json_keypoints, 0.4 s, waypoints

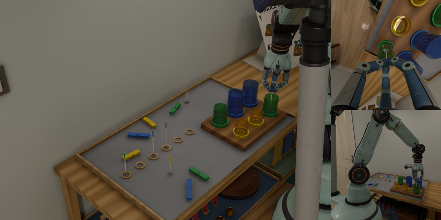R 297 -284 141, 0 0 -100, 100 0 0, 0, tips 0 -6 146, 8 4 146, -7 4 146. Base. Camera -315 882 948, 57 -58 -58, -72 -70 -1
{"arm": {"points": [297.2, -283.7, 260.9, 287.3, -283.9, 140.9, 307.3, -283.9, 140.9], "thumb": [0.0, -6.1, 146.0], "index": [7.5, 4.0, 146.1], "middle": [-7.0, 3.8, 146.4]}, "base": [0.0, 0.0, 0.000]}

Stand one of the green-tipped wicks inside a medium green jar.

{"arm": {"points": [296.2, -283.7, 247.7, 286.5, -284.1, 127.7, 306.5, -284.1, 127.7], "thumb": [0.0, -3.3, 144.3], "index": [2.8, 1.2, 143.7], "middle": [-2.2, 1.3, 143.6]}, "base": [-0.2, 0.2, 0.000]}
